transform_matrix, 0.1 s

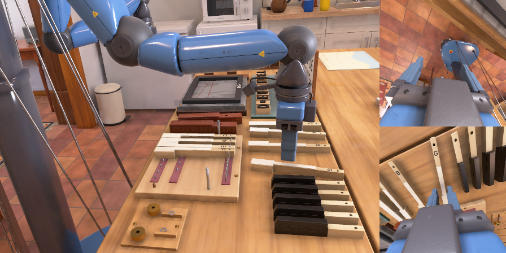R 551 -394 933, 0 0 -100, -50 -86 0, 24. L 300 300 1010, 0 0 -100, 0 -100 0, 94. Base. Camera 267 -950 1294, 12 89 -43, 98 -17 -9
right matrix: 0.864 -0.503 -0.003 0.551 -0.503 -0.864 0.002 -0.394 -0.003 0.000 -1.000 0.933; gripper: 0.024
left matrix: 1.000 -0.002 0.001 0.300 -0.002 -1.000 -0.002 0.300 0.001 0.002 -1.000 1.010; gripper: 0.094
base: 0.000 0.000 0.000

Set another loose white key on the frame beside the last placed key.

right matrix: 0.864 -0.503 -0.003 0.550 -0.503 -0.864 0.002 -0.394 -0.004 -0.001 -1.000 0.920
